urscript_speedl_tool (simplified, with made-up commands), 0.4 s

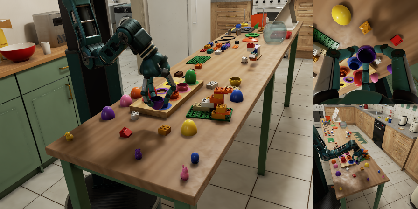R -29 384 882, 0 100 -1, -99 0 17, 45, tips 0 -29 152, 27 16 152, -28 16 152. Base. Camera 487, -3 41 91, 100 8 0

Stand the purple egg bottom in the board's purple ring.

speedl(in_tool([-0.227, -0.033, 0.001, 0.00, 0.00, -0.58]), a=5)
rq_move(203)
set_thumb([0.000, 0.000, 0.000])
set_index([0.000, 0.000, 0.000])
set_middle([0.000, 0.000, 0.000])
set_base([0.000, 0.000, 0.000])
